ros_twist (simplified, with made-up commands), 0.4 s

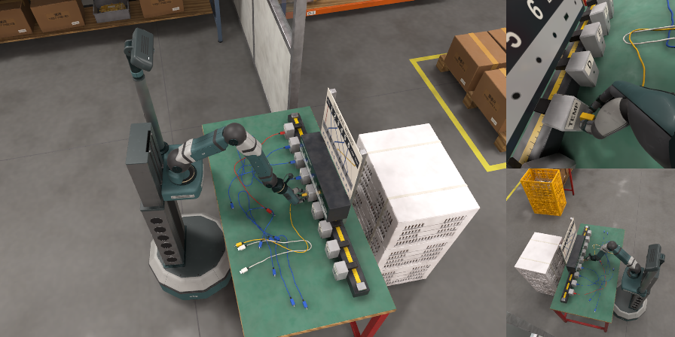R 660 -60 39, 71 49 -51, 20 -83 -53, 4, tips 16 35 123, 16 63 127, 6 45 63. Base. Camera 351 -1260 1874, 3 60 -80, 100 -7 -2

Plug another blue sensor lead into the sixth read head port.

twist: {linear: {x: -0.033, y: -0.023, z: 0.026}, angular: {x: 0.00, y: 0.01, z: -0.05}}
gripper: {position: 0.014}
thumb: {thumb_x: 0.001, thumb_y: -0.012, thumb_z: 0.003}
index: {index_x: 0.000, index_y: 0.007, index_z: -0.004}
middle: {middle_x: 0.000, middle_y: 0.000, middle_z: 0.013}
cmd_vel: {linear: {x: 0.000, y: 0.000}, angular: {z: -0.002}}
